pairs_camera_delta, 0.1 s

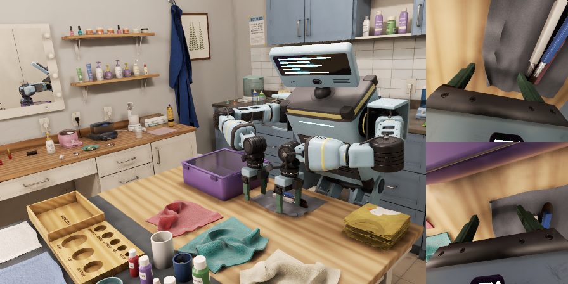R 174 213 1365, 4 97 25, 79 -19 59, 84. L 284 237 1251, 3 97 24, 78 -17 60, 93. Base. Camera 619, -7 -96 -27

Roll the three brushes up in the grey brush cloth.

R: position x=+18 y=-29 z=+7 rotation rx=+0.9 ry=+0.0 rz=-0.3 grip=-23 | L: position x=+18 y=-28 z=+6 rotation rx=+0.8 ry=+0.2 rz=-1.0 grip=-3 | base forward=+0 left=+0 turn_left=+0.0
